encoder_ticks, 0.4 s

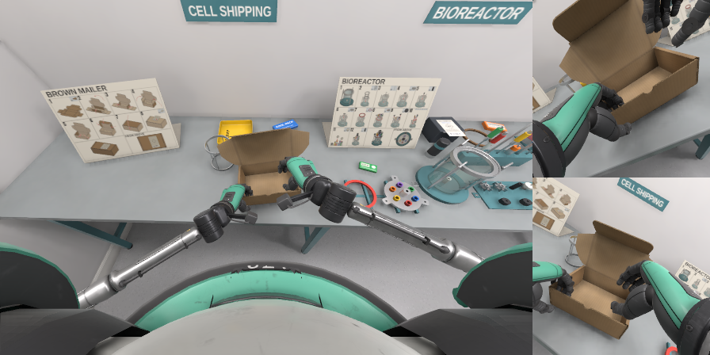R joints 14 50 -53 131 -8 -53 70, 394 -56 182, 31 27 -91, 91 17 37, 34, tips 15 22 125, 22 72 125, 4 72 125, -13 72 122, -28 73 109. L joints -2 39 -47 117 -17 -43 76, 373 62 66, 22 -32 -92, -97 1 -24, 30, tips 15 -24 124, 21 -69 125, 4 -70 125, -12 -68 121, -33 -73 109. Torso joints 373. Base. Head 0 54. Camera 82 0 640, 56 0 -83, 0 -100 0
2205,2611,1442,3543,1960,1449,2840,34,15,22,125,22,72,125,4,72,125,-13,72,122,-28,73,109,2028,2495,1513,3375,1853,1555,2911,30,15,-24,124,21,-69,125,4,-70,125,-12,-68,121,-33,-73,109,373,0,0,2048,2048,2666

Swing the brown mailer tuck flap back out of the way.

2229,2595,1435,3517,1999,1442,2820,34,15,22,125,22,71,125,4,71,125,-13,71,122,-28,74,109,2028,2496,1513,3374,1856,1557,2912,29,15,-24,124,21,-69,125,4,-70,125,-14,-67,121,-24,-72,109,373,0,0,2048,2048,2666
